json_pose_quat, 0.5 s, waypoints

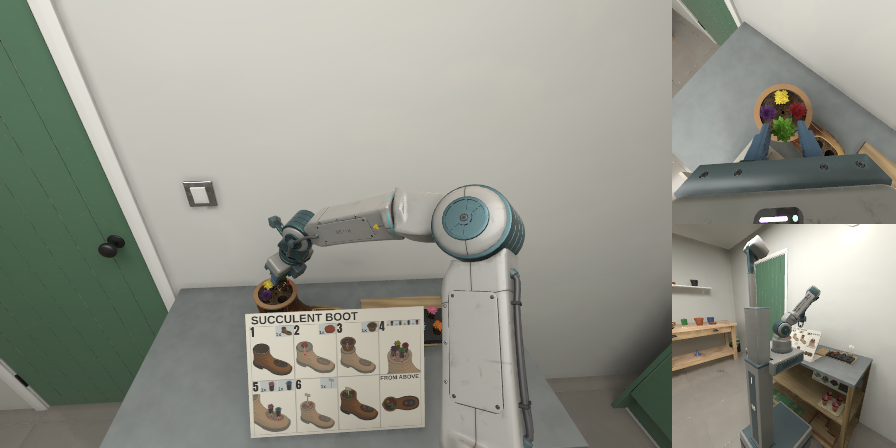R 618 265 262, 33 32 -89, 70 -71 0, 37. Base. Camera 13 147 824, 83 -4 -55, -5 -100 0
{"arm": {"position": [0.618, 0.265, 0.262], "rotation": [0.088, -0.899, -0.368, -0.221], "gripper": 0.037}, "base": [0.000, 0.000, 0.000]}

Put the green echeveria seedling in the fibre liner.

{"arm": {"position": [0.617, 0.269, 0.260], "rotation": [0.089, -0.899, -0.368, -0.222], "gripper": 0.032}}
